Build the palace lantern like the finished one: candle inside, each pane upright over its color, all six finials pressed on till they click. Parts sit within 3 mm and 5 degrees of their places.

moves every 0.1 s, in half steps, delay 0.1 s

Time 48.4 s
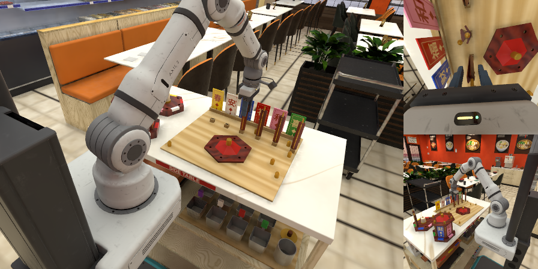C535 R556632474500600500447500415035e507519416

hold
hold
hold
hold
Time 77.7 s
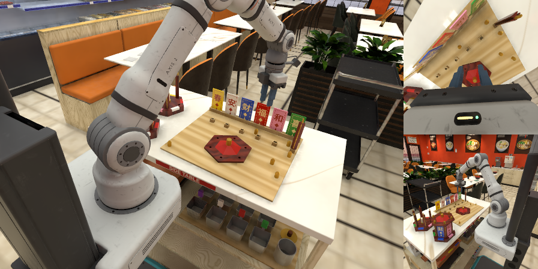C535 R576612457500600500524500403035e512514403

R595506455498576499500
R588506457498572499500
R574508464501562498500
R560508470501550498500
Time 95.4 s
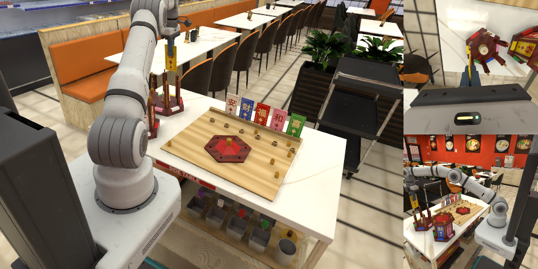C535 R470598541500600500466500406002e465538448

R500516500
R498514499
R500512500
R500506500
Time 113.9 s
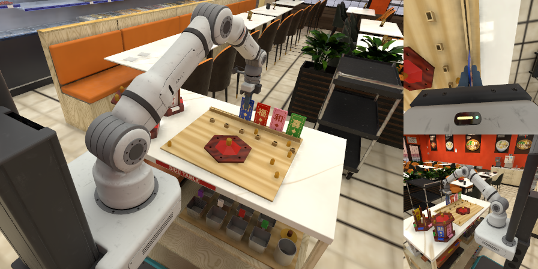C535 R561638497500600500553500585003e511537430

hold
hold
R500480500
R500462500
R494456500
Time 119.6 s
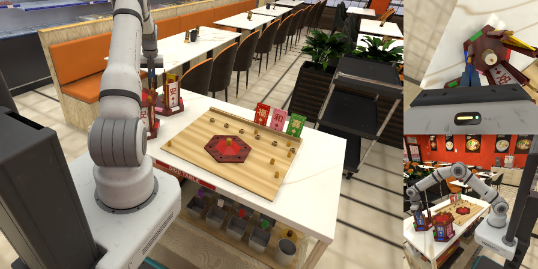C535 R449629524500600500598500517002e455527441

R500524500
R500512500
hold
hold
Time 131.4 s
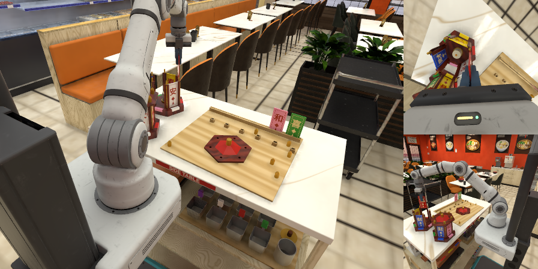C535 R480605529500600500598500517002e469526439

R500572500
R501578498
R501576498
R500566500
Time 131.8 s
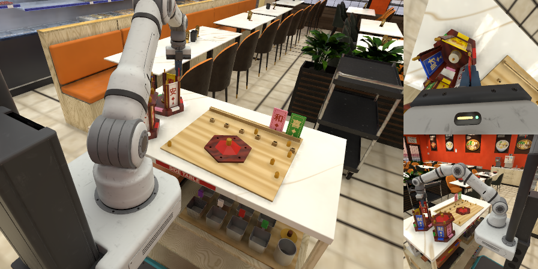C535 R480621529500600500598500518002e470531443

R500552500
R498536499
R498524499
R500512500
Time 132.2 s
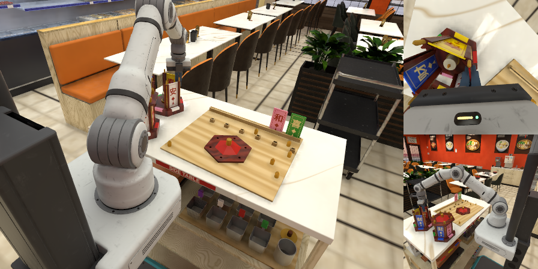C535 R480631529500600500598500518002e470534445

hold
hold
hold
R501502498500500500513
hold
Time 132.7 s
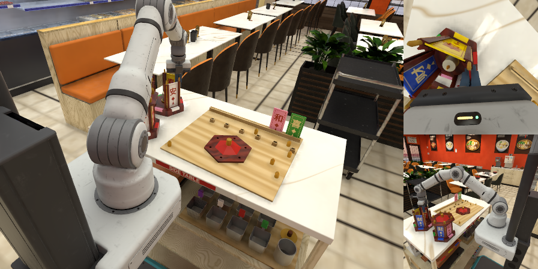C535 R480632529500600500598500518002e470534445

hold
R500500500
hold
hold
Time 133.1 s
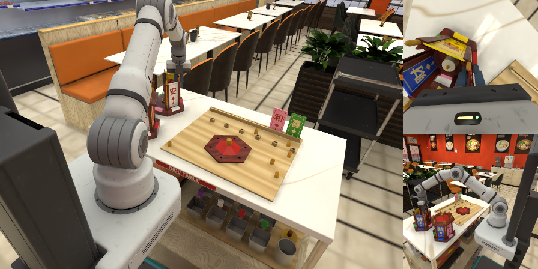C535 R480633529500600500598500518015e470534445

hold
hold
hold
R498480499
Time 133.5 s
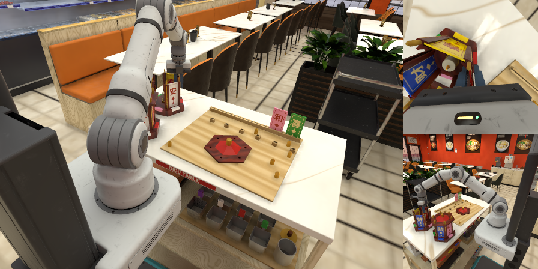C535 R480632529500600500598500518015e470534445

R498462499
R500450500
R501446498
R512436492500498500500
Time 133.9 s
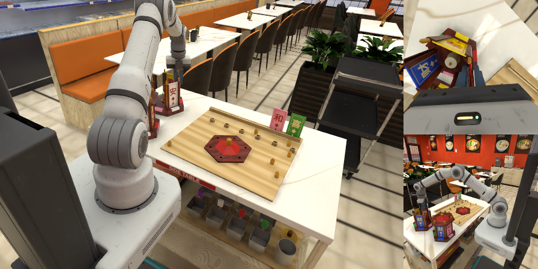C535 R480624529500600500598500518015e470531443

R526430483500494500500
R556440463500488500500
R584462449500482500509
R599486438500478500500
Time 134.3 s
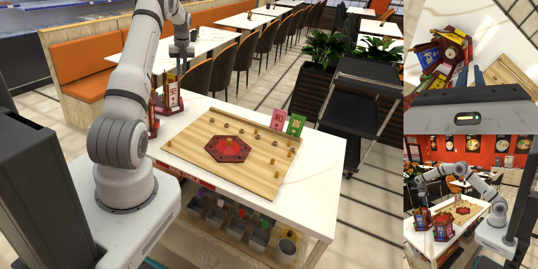C535 R489611524500600500597500524015e474522435

R605502434500476500500
R605510434498476499500
R606512433498476499500
R606510433500476500500
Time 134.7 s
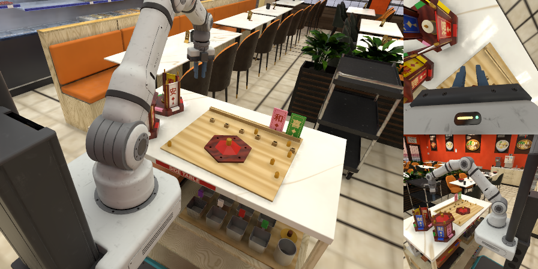C535 R511612510500600500591500541024e484517427

R606510433500476500500
R606510433498476499500
R606510436498476499500
R605510434498476499500
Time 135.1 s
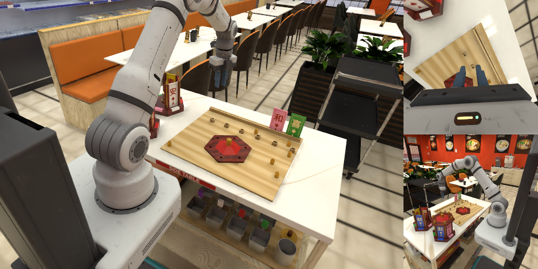C535 R531614497499600500583500555024e492516422

R606512433498476499500
R606510433501476498500
R606510433501476498500
R606510433498476499500
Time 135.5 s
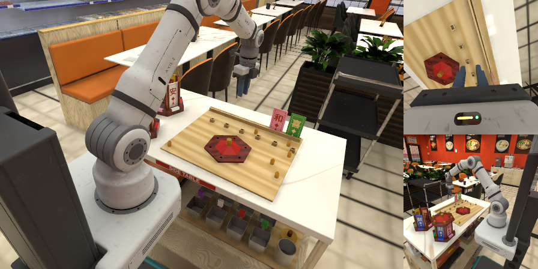C535 R554616483500600500572500569024e503517417

R603512436498476499500
R594512441500478500500
R581512449500480500500
R558512463500486497500
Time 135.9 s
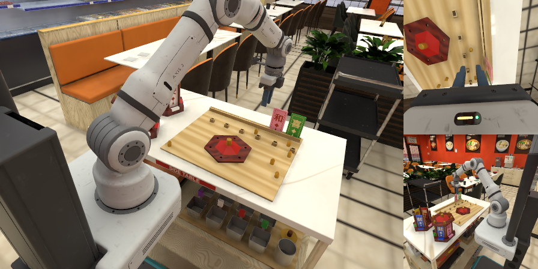C535 R578619468499600500557500582024e516523411

R537516476498492499500
R516508490
R505502497
hold
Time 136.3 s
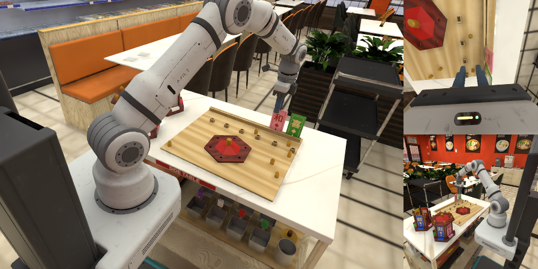C535 R585622464500600500553500585024e519525410

hold
R500500500
hold
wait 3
R510500516
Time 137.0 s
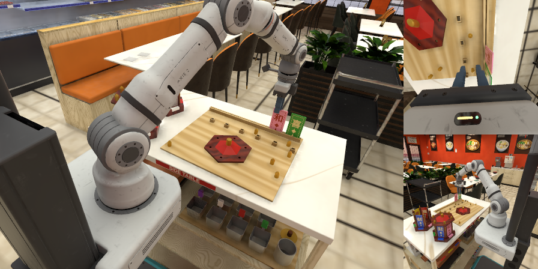C535 R585622464500600500553500585024e519525410

R521502534
R530506547
R535510554
R527526545
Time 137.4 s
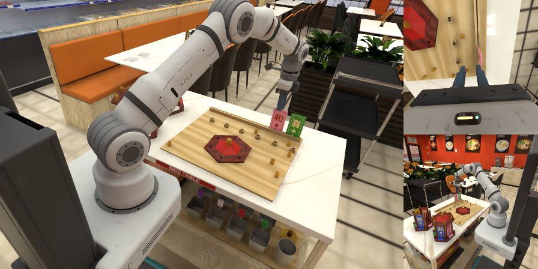C535 R591623473500600500553501585024e524534416

R516544527
R508554512
R503556503
R500548500
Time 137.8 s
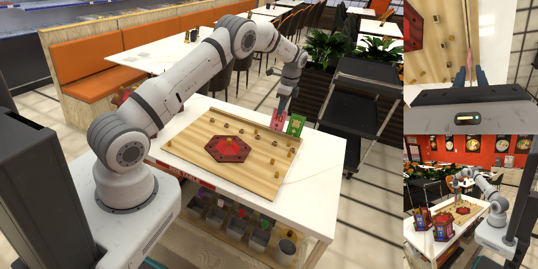C535 R594633477500600500553501585024e527543420

R498534499
R500516500501500498500
hold
hold
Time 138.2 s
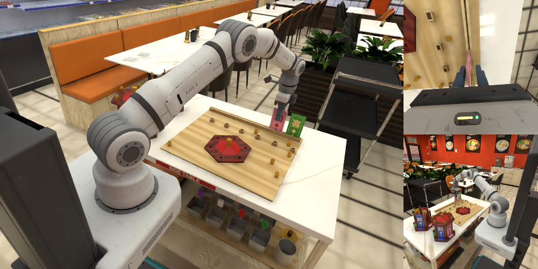C535 R594638477500600500553500585024e528545420

hold
R498498499500500500476
hold
hold
R500500500
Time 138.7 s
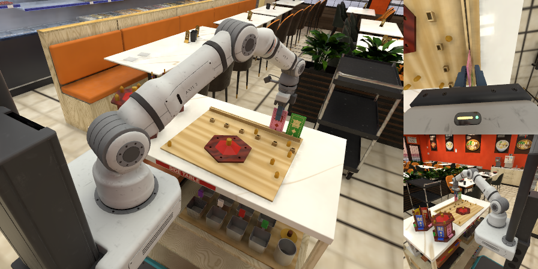C535 R593638477500600500553500585010e528544420

hold
hold
hold
hold
R500482500
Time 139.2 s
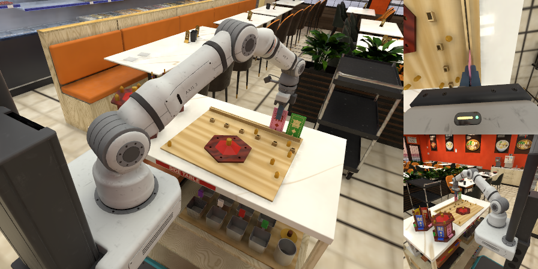C535 R593638477500600500553500585002e528544420

R500466500
R496460502
R488464505
R463462515500498500500
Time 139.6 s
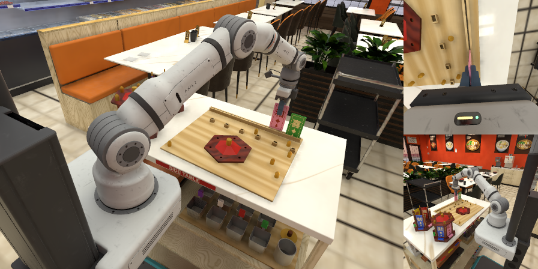C535 R592631477500600500553500585002e526541419

R435456526500496500500
R413452536500496500500
R404452541500496500500
R400452543499496502500
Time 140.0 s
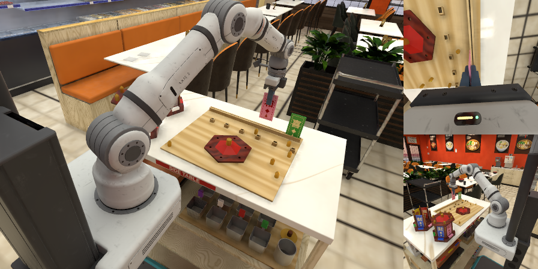C535 R578622483501600500551499586002e519533420

R396454540499494502500
R395456539
R395458536502496501500
R393460534502494501500
